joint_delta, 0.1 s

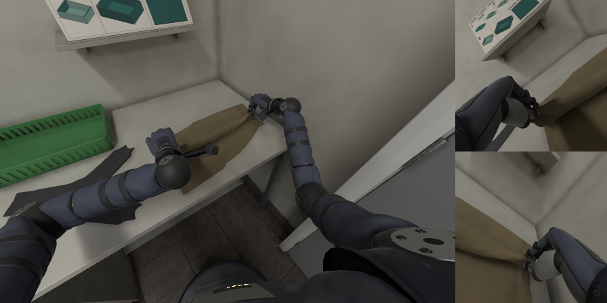R joints 35 16 4 81 40 -57 -27, 722 -285 438, 46 15 -87, 83 27 49, 1, tips 16 32 124, 22 49 125, 4 48 127, -13 47 122, -28 49 109. L joints 59 24 -75 124 -7 -111 80, 530 72 493, 51 12 -85, -82 -21 -53, 0, tips 17 -35 124, 22 -49 125, 4 -45 125, -12 -47 122, -28 -49 110. Torso joints 598. Base. Head -14 49. Camera 126 -19 888, 64 -16 -75, -25 -97 0

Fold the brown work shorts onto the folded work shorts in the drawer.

R496499500497502506495499t504537482i496477488m501487493r500500500l500499500 L501503491499500504509500t504463480i496522488m501508495r500500500 T504
